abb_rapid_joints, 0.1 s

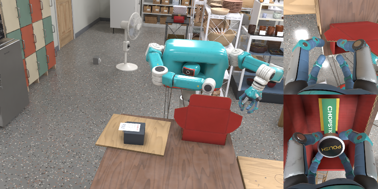R joints 85 11 -68 70 80 -92 -57, 458 46 113, -1 -1 -100, -66 75 0, 48, tips 0 -30 123, 31 0 123, 0 31 123, -31 0 122. L joints 80 51 -51 74 -83 99 -9, 553 236 252, -1 -26 -97, 65 -73 18, 38, tips 0 26 123, 26 0 123, 0 -26 123, -26 0 123. Torso joints 413. Base. Camera 1861 -228 940, -89 -6 -45, -8 100 4
T_ROB_R: MoveAbsJ [84.9,10.7,-68.1,70.2,80.3,-92.5,-57.0], vmax, fine, tool0;
T_ROB_R: g_MoveTo 48.2;
T_ROB_R: Set_thumb [0.0,-30.4,122.7];
T_ROB_R: Set_index [31.0,0.0,122.6];
T_ROB_R: Set_middle [0.0,31.1,122.6];
T_ROB_R: Set_ring [-30.6,0.0,122.4];
T_ROB_L: MoveAbsJ [80.2,51.3,-51.0,73.7,-82.9,98.7,-8.7], vmax, fine, tool0;
T_ROB_L: g_MoveTo 37.8;
T_ROB_L: Set_thumb [0.0,25.5,123.0];
T_ROB_L: Set_index [25.6,0.0,123.2];
T_ROB_L: Set_middle [0.0,-25.7,123.0];
T_ROB_L: Set_ring [-25.8,0.0,123.1];
Set_torso [412.6];
Set_base [0.0,0.0,0.0];

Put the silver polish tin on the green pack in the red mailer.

T_ROB_R: MoveAbsJ [85.5,8.5,-68.1,66.9,79.8,-91.8,-57.9], vmax, fine, tool0;
T_ROB_R: g_MoveTo 33.5;
T_ROB_R: Set_thumb [0.0,-19.4,118.9];
T_ROB_R: Set_index [15.0,0.0,117.8];
T_ROB_R: Set_middle [0.0,15.3,117.9];
T_ROB_R: Set_ring [-15.0,0.0,117.6];
T_ROB_L: MoveAbsJ [80.2,51.2,-51.1,73.7,-82.8,98.7,-8.7], vmax, fine, tool0;
T_ROB_L: g_MoveTo 37.7;
T_ROB_L: Set_index [26.3,0.0,123.5];
T_ROB_L: Set_middle [0.0,-26.3,123.4];
T_ROB_L: Set_ring [-26.3,0.0,123.6];
